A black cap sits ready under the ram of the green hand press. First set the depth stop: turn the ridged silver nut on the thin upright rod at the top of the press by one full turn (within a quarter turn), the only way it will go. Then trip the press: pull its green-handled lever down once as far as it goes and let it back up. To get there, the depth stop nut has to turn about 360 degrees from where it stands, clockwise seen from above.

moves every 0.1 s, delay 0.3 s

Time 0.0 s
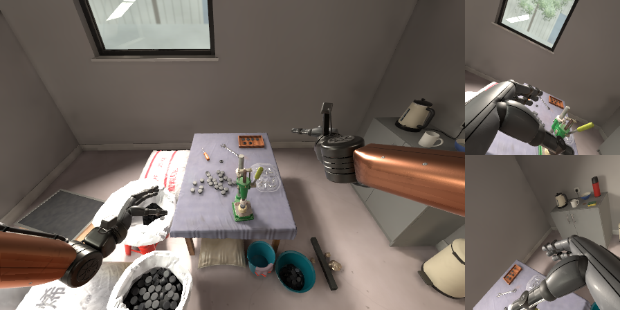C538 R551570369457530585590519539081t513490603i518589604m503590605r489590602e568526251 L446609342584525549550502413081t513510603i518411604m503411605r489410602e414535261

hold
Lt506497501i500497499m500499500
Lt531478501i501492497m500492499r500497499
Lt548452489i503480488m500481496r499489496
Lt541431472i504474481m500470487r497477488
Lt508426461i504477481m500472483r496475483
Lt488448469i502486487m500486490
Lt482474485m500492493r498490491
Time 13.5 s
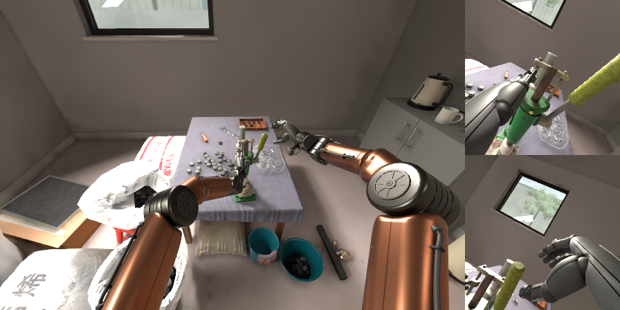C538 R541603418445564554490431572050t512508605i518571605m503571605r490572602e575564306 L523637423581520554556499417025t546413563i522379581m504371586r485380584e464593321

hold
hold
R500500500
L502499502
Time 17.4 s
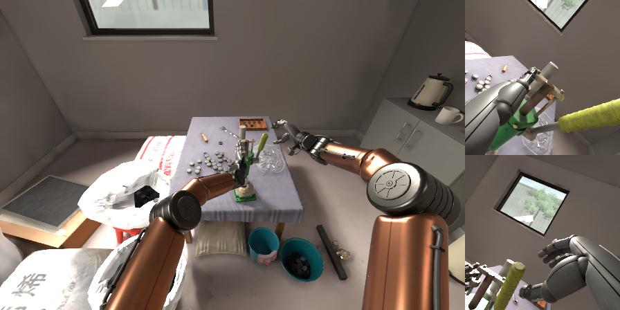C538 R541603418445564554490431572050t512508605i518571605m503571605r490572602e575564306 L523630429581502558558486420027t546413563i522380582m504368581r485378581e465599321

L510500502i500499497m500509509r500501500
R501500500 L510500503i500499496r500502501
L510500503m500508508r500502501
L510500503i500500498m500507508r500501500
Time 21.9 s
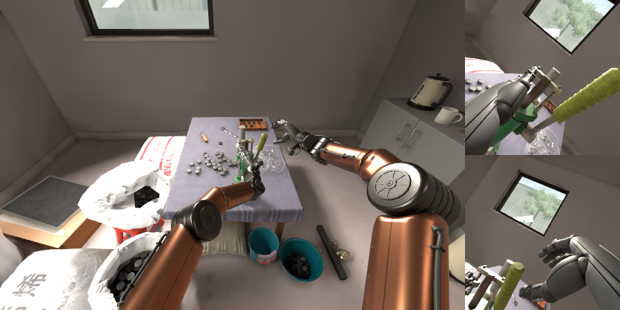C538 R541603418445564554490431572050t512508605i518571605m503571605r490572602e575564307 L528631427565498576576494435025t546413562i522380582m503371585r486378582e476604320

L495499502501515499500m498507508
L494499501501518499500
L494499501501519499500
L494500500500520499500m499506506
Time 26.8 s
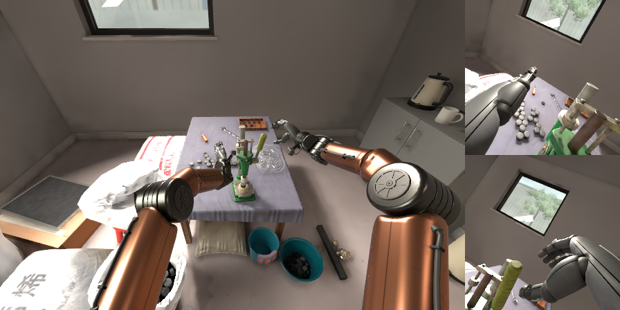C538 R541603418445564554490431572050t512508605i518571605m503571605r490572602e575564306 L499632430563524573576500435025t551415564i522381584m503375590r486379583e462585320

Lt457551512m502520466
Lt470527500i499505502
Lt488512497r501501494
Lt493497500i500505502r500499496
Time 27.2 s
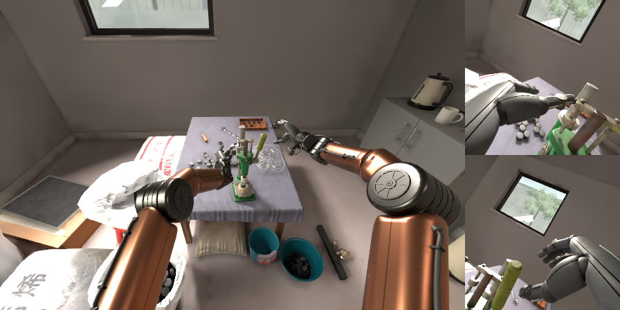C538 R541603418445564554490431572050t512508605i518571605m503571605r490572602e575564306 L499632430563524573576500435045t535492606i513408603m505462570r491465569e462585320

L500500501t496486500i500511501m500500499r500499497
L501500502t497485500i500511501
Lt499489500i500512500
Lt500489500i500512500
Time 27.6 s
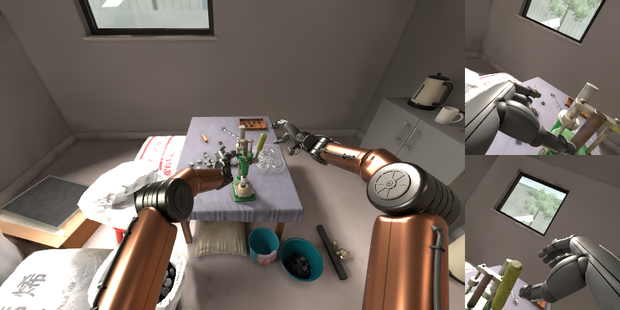C538 R541603418445564554490431572050t512508605i518571605m503571605r490572602e575564306 L499632430564524573576500435055t515506604i513414605m505463563r491466557e462585320

Lt500493500i500511500
Lt500495500i500505500
Lt500501500i500501500
Lt500493499i500508499m500500499r500500499
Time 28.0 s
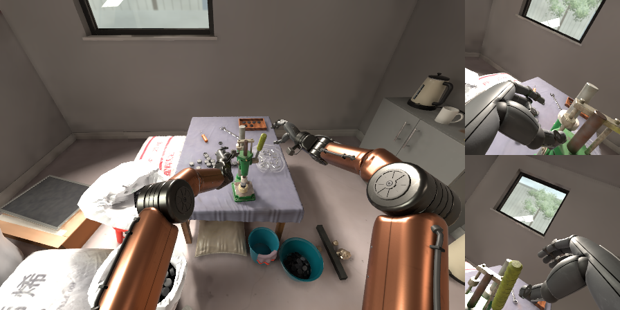C538 R541603418445564554490431572050t512508605i518571605m503571605r490572602e575564306 L500632431563524573576500435030t513489605i513431605m505463562r491466556e462586320

Lt500499500i500503500m501500500r500500499e496502501
L501500499t501490499i501511499m500500499r500500498e488506502
Lt500502500i500497500m500500501r500500501e482510503
L500499500r500500501e482512503
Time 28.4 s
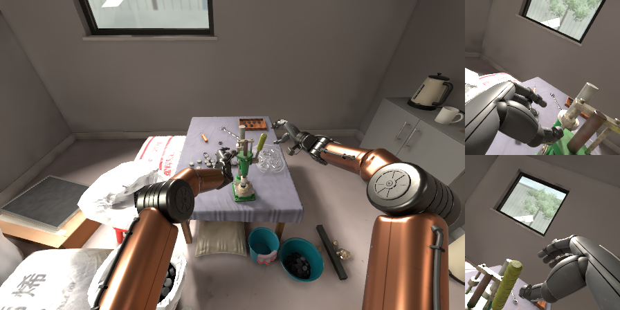C538 R541603418445564554490431572050t512508605i518571605m503571605r490572602e575564306 L500632431564524573576500435021t513484604i513438605m505463562r491466555e461586320

Le482512501
Le483514501
L501499500e484517501
Le485518500
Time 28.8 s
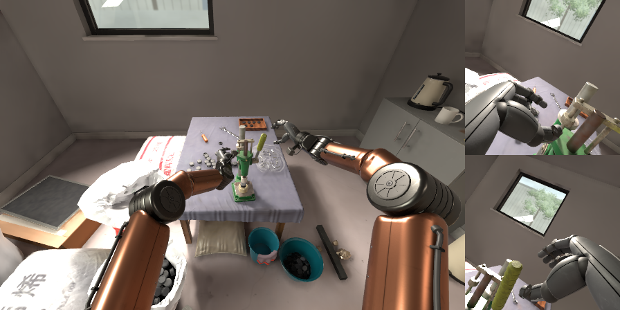C538 R541603418445564554490431572050t512508605i518571605m503571605r490572602e575564306 L500632431563524573576500435023t513485604i513436605m505463563r491466555e454591321

Le486518499
L500499499e487520500
Re500499499 Le489521499
L500499500e491523498
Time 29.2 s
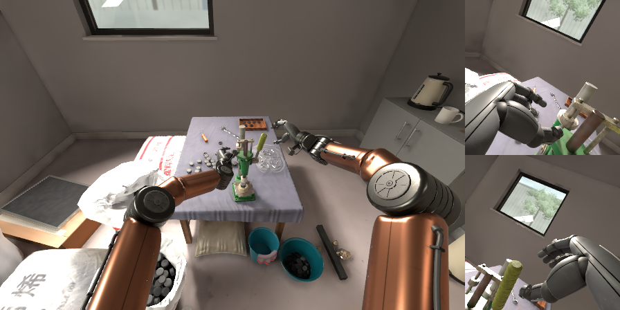C538 R541603418445564554490431572050t512508605i518571605m503571605r490572602e575564306 L500632431563525573576500435024t513486604i513435605m505463563r491466555e448598321

Le494523498
Le495523497
Le497521497
L499499500
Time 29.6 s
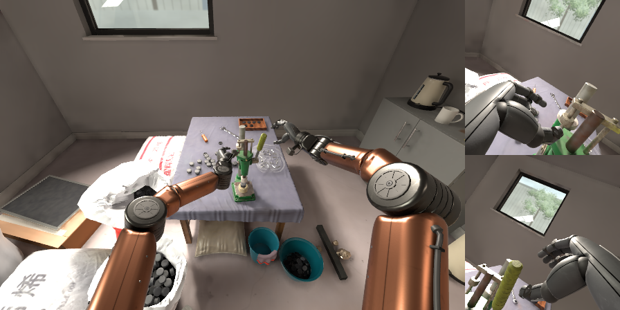C538 R541604418445564554490431572050t512508605i518571605m503571605r490572602e575564306 L500632431563525573576500435024t513486604i513435605m505463563r491466555e444608321

L500498500
hold
hold
L501500500t500499500
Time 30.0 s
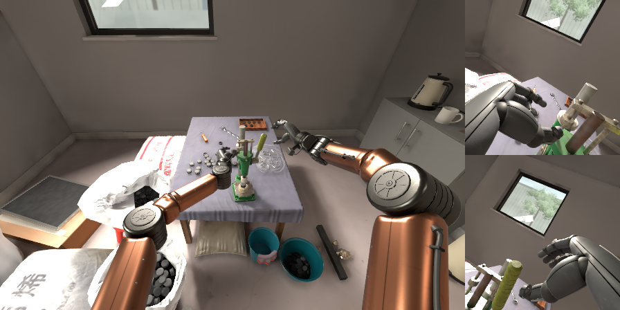C538 R541603418445564554490431572050t512508605i518571605m503571605r490572602e575564306 L500632431563524573576500435024t513486604i513435605m505463563r491466555e443613320

L504502504500499500500t500496500i500503500
L508504508501497500500t501488499i501511499m500500498r500500498
L511505511501497499500t500496500i500504500m500500499r501500500
L511505513501496499500t501489498i501511498m500500498r500500498
L510505512501496500500t499505501i499496501m500500501r500500501
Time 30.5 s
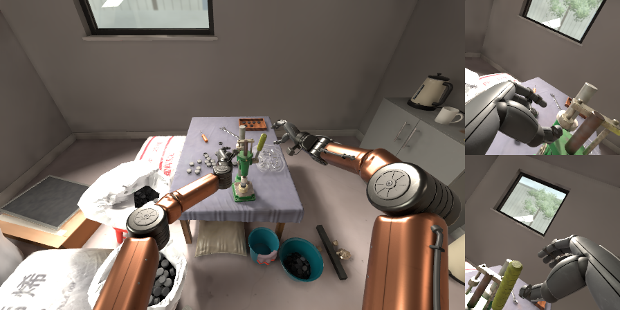C538 R541603418445564554490431572050t512508605i518571605m503571605r490572602e575564306 L501633433562524575577500436018t513481604i513439605m505463562r491466555e447614321

L509504510501497500500t499506501i499495501
L506503508
L504502505500498500500
L502501502
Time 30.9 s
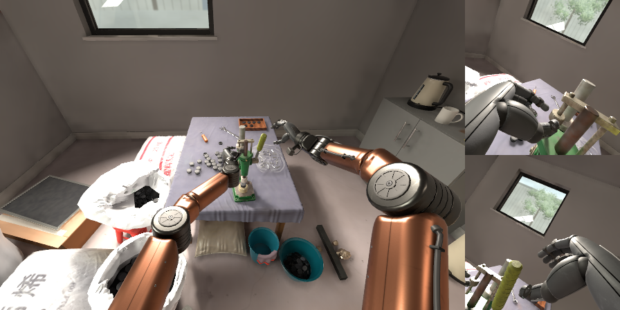C538 R541604418445564554490431572050t512508605i518571605m503571605r490572602e575564306 L506635438558522578580500440016t513480604i513441605m505463562r492466555e463616320

L501500500
hold
hold
L500499500t500494500i500506500
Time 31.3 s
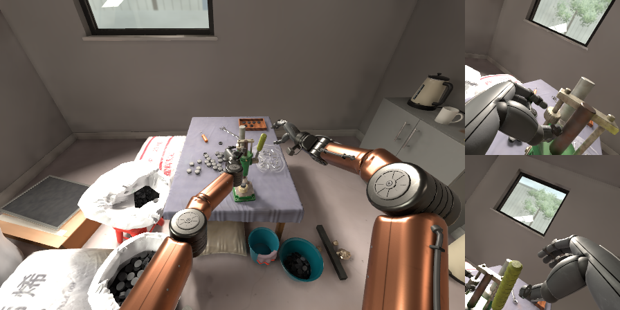C538 R541603418445564554490431572050t512508605i518571605m503571605r490572602e575564306 L507636440557522579581500441020t512483605i513438606m505463562r492466555e470616319

L500498501
Lt500494500i500506500
Lt500495500i500506500
Lt500497499i500504499
Lt501486496i502514495m500500498r500500499
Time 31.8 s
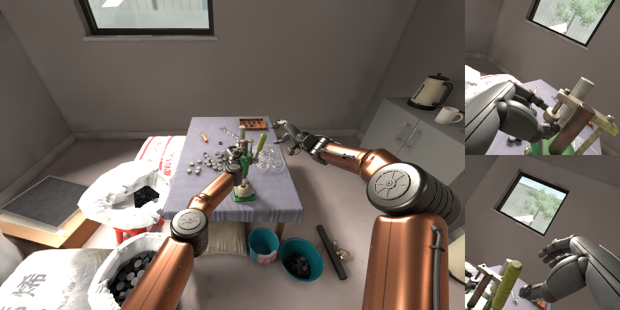C538 R541604418445564554490431572050t512508605i518571605m503571605r490572602e575564306 L507635440557522579581500441012t512478605i513444606m505463562r492466555e471616319

L500500500500501500500t503476490i505523489m500500497r500500497
Lt503475490i504523490
L499499500500505500500t503474490i505524490m500500497r500500498
L498499501500509500500t503473489i505525489r500500498
L498499501500514500500m500500497r500500498
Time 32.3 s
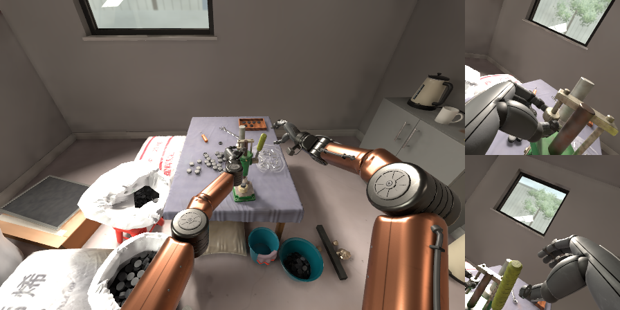C538 R541604418445564554490431572050t512508605i518571605m503571605r490572602e575564306 L507635440558522579581500441008t513476604i513447605m505463560r492466553e471616319

L498499501500517500500t502476491i504522491r500500498
L499500501500518500500t502478492i504519492m500500497r500500498
R500500500 L500500500500516500500t501484495i502514495
L501498499500511500500t500495499i499505499m500500501r500500501
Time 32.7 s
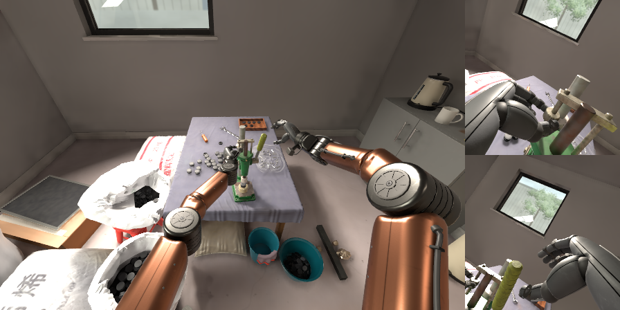C538 R541603418445564554490431572050t512508605i518571605m503571605r490572602e575564306 L507635440569523568570500429008t513476604i513448605m505463557r492466551e463616320

L502497499t499502500i497499500
Lt500504500i499497500
Lt501506500i500496499
Lt500507500i499493499m500500502r500500502
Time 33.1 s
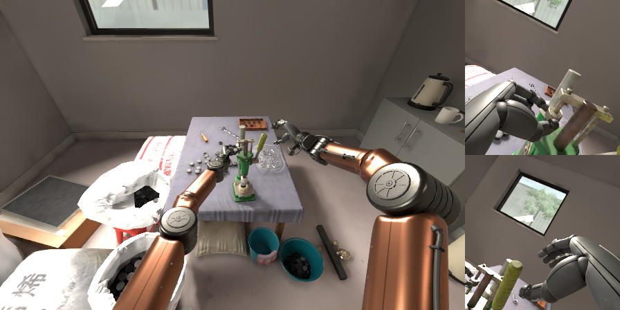C538 R541604418445564554490431572050t512508605i518571605m503571605r490572602e575564306 L506635440581523554555500417008t512475604i513447605m505463556r492466550e465615320

Lt500505500i499493500m500501503r500500503
L500500500t500502500i499496500m500500504r500500503
L500501500500497500500m500500504r500500503
L501500500500492500500i500501500
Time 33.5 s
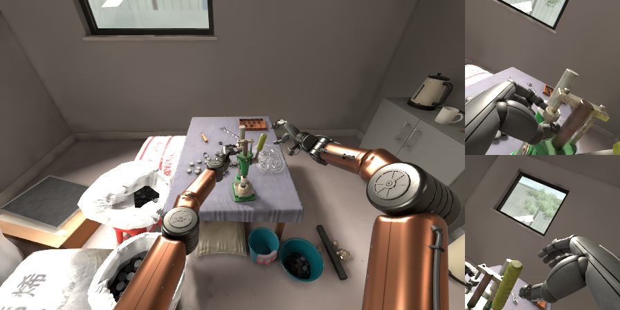C538 R541604418445564554490431572050t512508605i518571605m503571605r490572602e575564306 L507635440581523554555500416018t512482604i513440605m505463558r492466552e465615320

L500498500500486500500
L501498499500482500500t500494500i500505500
L503499498500481500500t501497500i501504500
L503500497500482500500t501487498i502512498m500500499r500500498
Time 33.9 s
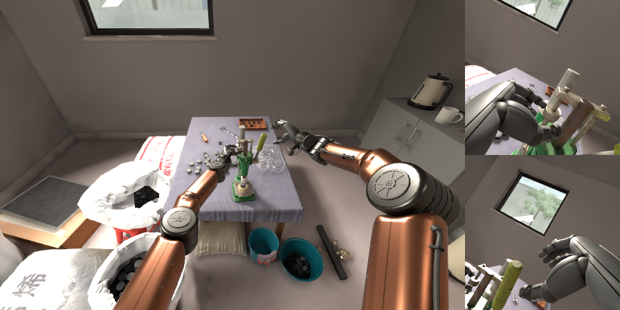C538 R540604418445564554490431572050t512508605i518571605m503571605r490572602e575564306 L507635440577523560562500421020t512483604i512438605m505464562r492466555e463615320

L501500498501489500500t500497500i500504500m499500500r500501500
Lt499503501i499502501r500500501
Lt500492498i501508498r500499500
L500499500500501500500t502478492i503520492m501500498r500500498
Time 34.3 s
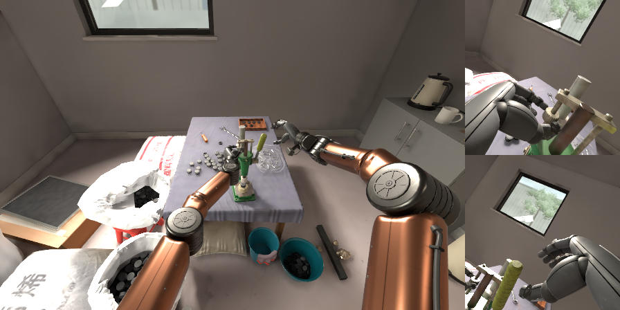C538 R540604418445564554490431572050t512508605i518571605m503571605r490572602e575564306 L507635440558523578580500440010t513476604i513445604m505464562r492466555e471616319

L500499500500504500500t504469486i505527486m501500497
L499499501500508500500r500500498
L498499501500513500500t504470486i506528486m500500497r500500498e479503503
L498499501500517500500r500500498
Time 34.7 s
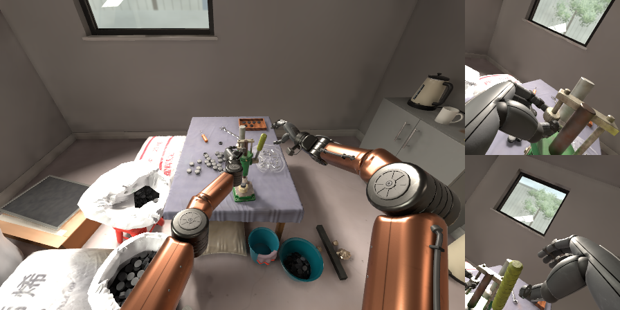C538 R540604418445564554490431572050t512508605i518571605m503571605r490572602e575564306 L507635440558522578580500440008t513476604i513447604m505464561r492466554e469616319

L498500501500519500500m500500497r500500498
L498500500500518500500t502477491i504520491
L499499499500512500500t500492498i501507498m500500501r500500501
Lt500502500i500499500
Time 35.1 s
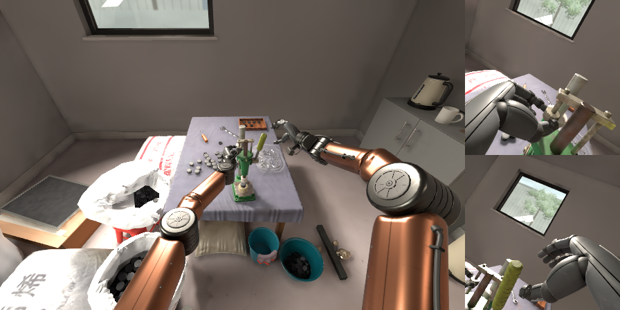C538 R541603418445564554490431572050t512508605i518571605m503571605r490572602e575564306 L507635440573522564566500425007t513475604i513447604m506464557r492466552e463616320

Lt500505500i499497500
L501500499500499500500t500507500i500496500
L502501500500496500500t500508501i500494501m500500502r500500502
L501500500500492500500t500505501i500494501
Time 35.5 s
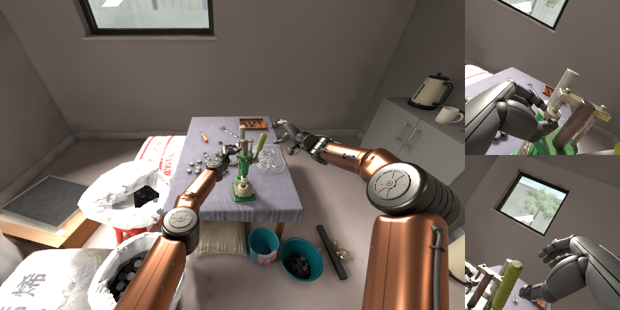C538 R541603418445564554490431572050t512508605i518571605m503571605r490572602e575564306 L506635440582522553555501416008t513475604i513445605m506464558r492466552e465616320

L501498500500487500500i500497501m500500503r500500502
L500497499500482500500t500494500i500505500m500500503r500500502
L502499498500481499500t500494500
L503500498500482500500t500495500i500507500
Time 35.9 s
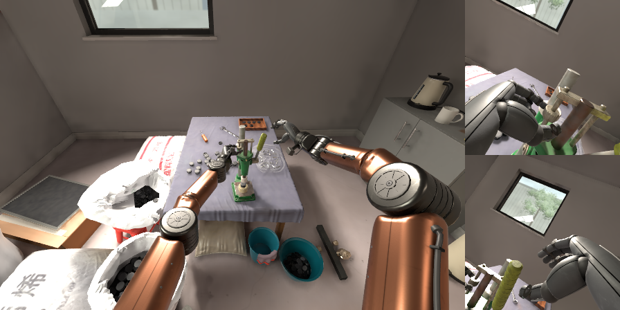C538 R541603418445564554490431572050t512508605i518571605m503571605r490572602e575564306 L507635440577522560562500421019t513483604i513438606m506464559r492466554e463616320

L502500498500489500500t500496500i500506500
Lt500497499i500504499
Lt501485496i502516495m500500499r500500498
Lt503475490i505525489m500500497
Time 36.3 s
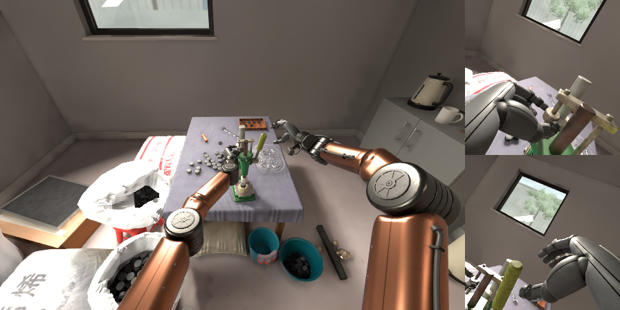C538 R540603418445564554490431572050t512508605i518571605m503571605r490572602e575564306 L507635440558522578580500440011t513477604i513444606m506464562r492466556e471616319

L499499500500504500500t503473488i505527487r500500497
L498499501500508500500t503473489m500500497
L498499501500513500500t503475490i505526489m500500497r500500498
L498499501500517500500t502475490i504524489r500500498
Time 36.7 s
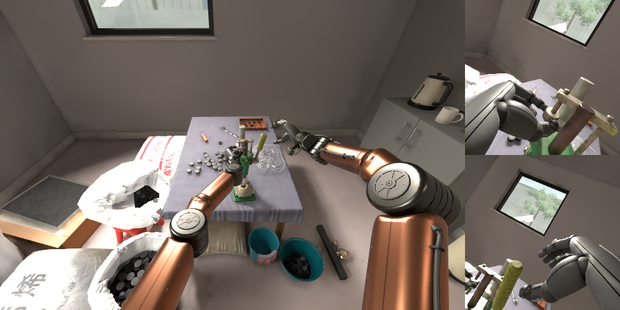C538 R540603418445564554490431572050t512508605i518571605m503571605r490572602e575564306 L507635440558522578580500440007t513474604i513446605m506464560r492466554e469616319

L498500501500519500500t502477491i504522491m500500497r500500498
L498501499500519500500t501483494i503516494m500500498
L499500499500512500500t500494499i501506499m500500501r500500501
Lt500501500i500499500
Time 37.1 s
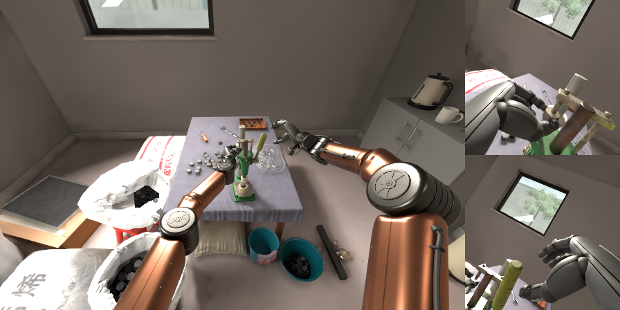C538 R541603418445564554490431572050t512508605i518571605m503571605r490572602e575564306 L507635440573522564566500425008t513475604i513447605m506464557r492466551e463616320

Lt500504500i500498500
Lt500506500i500497500
L502501499500496500500t500508500i500494500m500500502r500500502
L502500499500492500500t500505500i500494499m500499503r500500503
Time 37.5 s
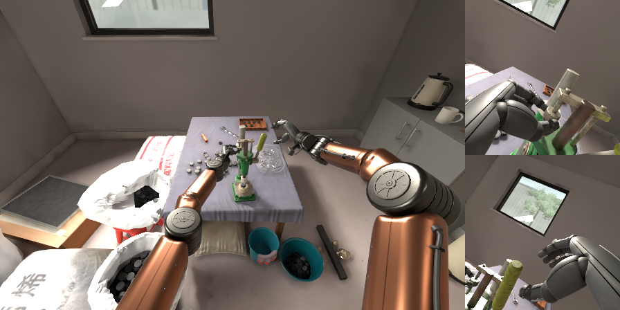C538 R541603418445564554490431572050t512508605i518571605m503571605r490572602e575564306 L506635440582522553555500416010t513476604i513444606m506464557r492466551e467616320

L500497500500487500500i500497500m499500504e494506500
L501497500500482500500t500494500i500505500m499500503r500500502
L501499498500480500500t499494500i500511500
L503499497501482500500i500505500m500500501
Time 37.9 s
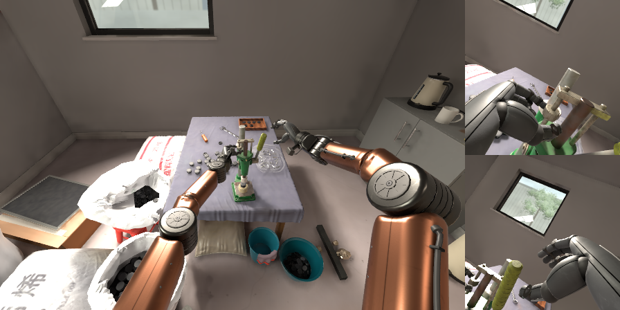C538 R541603418445564554490431572050t512508605i518571605m503571605r490572602e575564306 L507635440577522560562500421020t513483604i513438605m506463560r492466554e463617320

L502499498501489500500t500496500i500505500
Lt500501500i500502500
Lt501489497i502514496m500500499r500500499
L500500500500501500500t502477492i504524490m500500497r500500497
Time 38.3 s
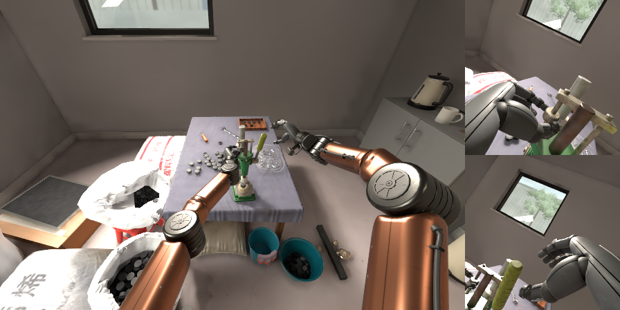C538 R541603418445564554490431572050t512508605i518571605m503571605r490572602e575564306 L507635440558522578580500440011t512478604i513444606m505464562r492466555e471618319

L500500500500504500500t503471488i505528486
L499499501500508500500t503474489i503526488m500500497r500500498
L499498501500514500500t502473489m500500497r500500498
L499499501500518501500t502474489r500500498
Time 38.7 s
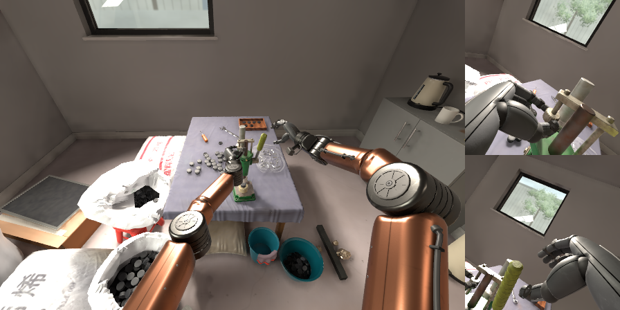C538 R541603418445564554490431572050t512508605i518571605m503571605r490572602e575564306 L507636440558522578580500441008t513476604i516447605m505464560r492466553e470618319

L499500501500517501500t503477491i504523490m500500497r500500498
L500503500499516500500t502479492i503521491r500500498
L500502499499513500500t501488497i502513496m500500499r500500499
L501499499500507500500t499498500i500502500m500500501r500500501
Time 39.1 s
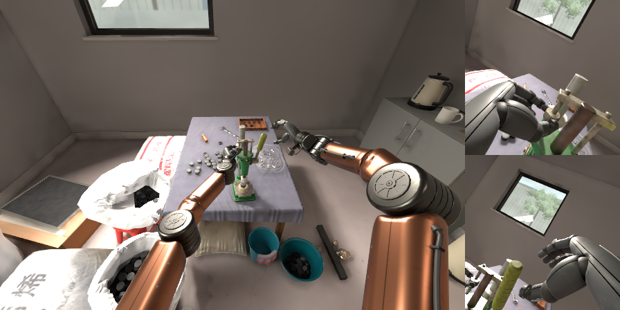C538 R541603418445564554490431572050t512508605i518571605m503571605r490572602e575564306 L507635440573522565566500425007t513475604i513448605m505464557r492466551e463617320

Lt499503500i499499500m500500502
Lt499504500i500497500
Lt500508500i500494500m500500502r500500501
Lt500506500i500494499m500500502r500500503
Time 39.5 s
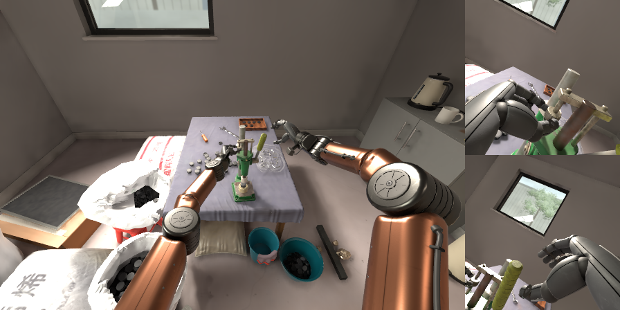C538 R541603418445564554490431572050t512508605i518571605m503571605r490572602e575564306 L506635440582522553555500416008t513475604i513446606m505464556r492466550e466616320

Li499495499m500500504r500500503
Li499498499r500500503
L500502500500499500500i499500500m500500503r500500502
L501502500500495500500e494505499
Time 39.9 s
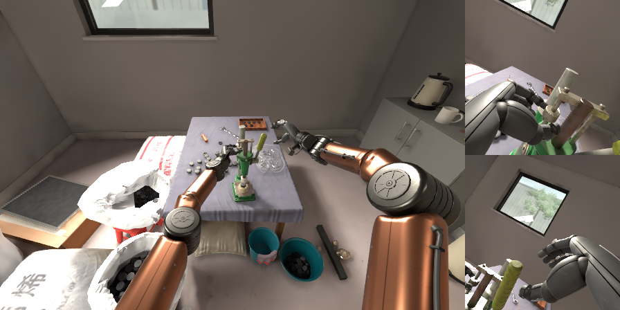C538 R541603418445564554490431572050t512508605i518571605m503571605r490572602e575564306 L507635440582522553554500416018t512482604i513439605m505464558r492466553e466616320

L502499500500490500500i500501501e487508499
L499495500501485500500
L500496499501482500500t500491500i500509500
L501497499500480500500t501495500i501507499
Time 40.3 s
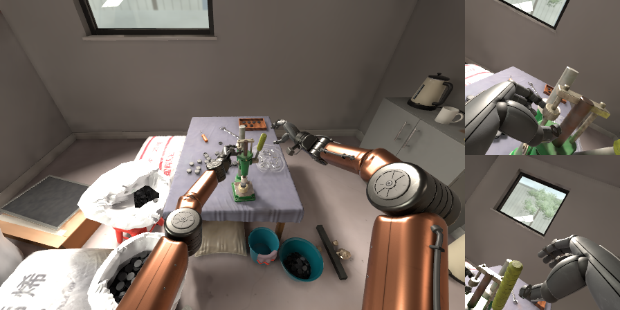C538 R540603418445564554490431572050t512508605i518571605m503571605r490572602e575564306 L507636440579523557559500419020t512483604i512438605m505464562r492466555e464618320

L503499498500483500500t500499500i500504499
L501499498501491500500t501496499i501506498
Lt502483495i503518494m500500498r500500498
Lt503472489i505528488m500500497
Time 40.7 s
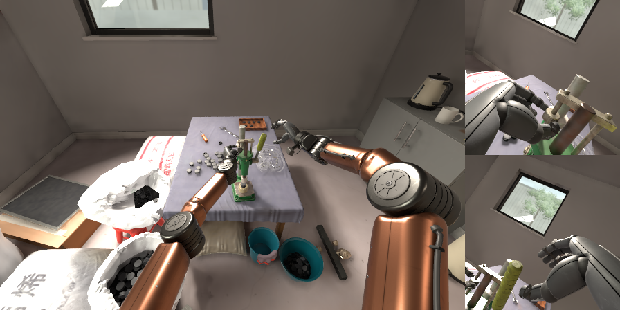C538 R541603418445564554490431572050t512508605i518571605m503571605r490572602e575564306 L507635440561523576578500437012t513478604i513444605m505464562r492466555e471618319

Lt503470487i505528486r500500497
Lt503470487m500500497
Li505528486r500500498
Lm500500497r500500498
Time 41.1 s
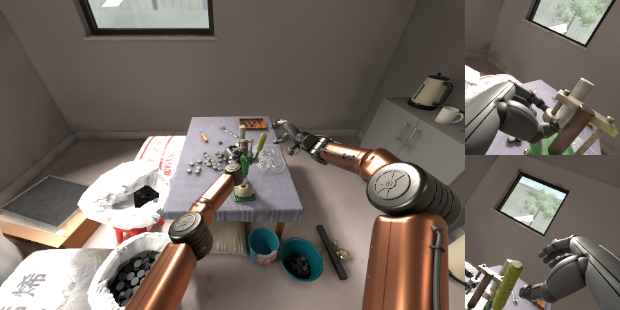C538 R541603418445564554490431572050t512508605i518571605m503571605r490572602e575564306 L507635440557522579581500441008t513476604i514448604m505464560r492466553e472618318

Lt503472488i505527487r500500498
L500500500500503500500t503474489i505525488m500500497r500500498
L499500501499511500500t502476491i504523490r500499498
L499500502499514500500t502477492i504522491r500499498
